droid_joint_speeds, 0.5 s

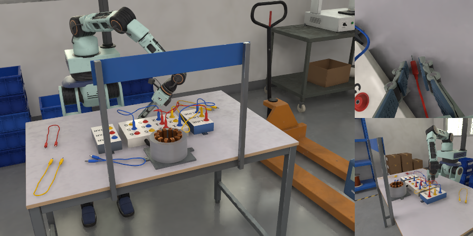R joints -21 75 27 74 -41 83 1, 400 185 830, -32 -59 -74, -88 47 0, 24. Torso joints 451. Base. Camera 1983 -203 1546, -86 31 -41, 35 94 -3

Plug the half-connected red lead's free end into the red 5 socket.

[0.00, 0.02, -0.01, -0.01, 0.00, 0.00, 0.00, 0.83, 0.000, 0.000, 0.000, 0.000]
